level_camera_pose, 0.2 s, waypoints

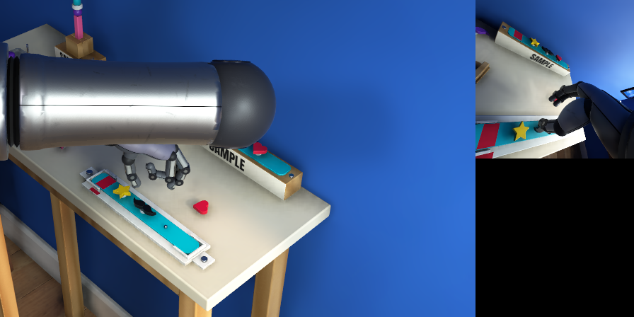R -74 765 848, 0 100 1, 99 0 15, 36, tips 13 15 104, 20 63 105, 5 64 105, -8 34 55. Base. Camera 1612, 4 65 76, 100 -6 0
R481691462500600501599500515036t500500500i500500500m500500500r500500500 B500500500

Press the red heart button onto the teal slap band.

R488691461500600500597500478036
